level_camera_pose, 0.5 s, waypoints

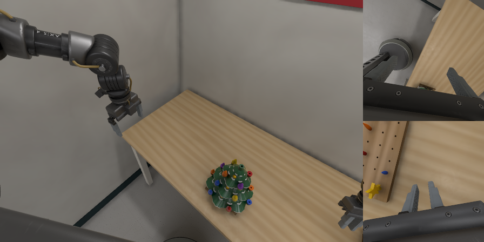R 615 694 108, -8 94 -33, -97 0 23, 22. L -207 474 421, 0 100 0, 52 0 85, 110. Base. Camera 812, 0 74 67, 100 0 0
R654673277492594467403500523022 L448619355500600500552500585110 B500500500

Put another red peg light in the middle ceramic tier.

R676680250
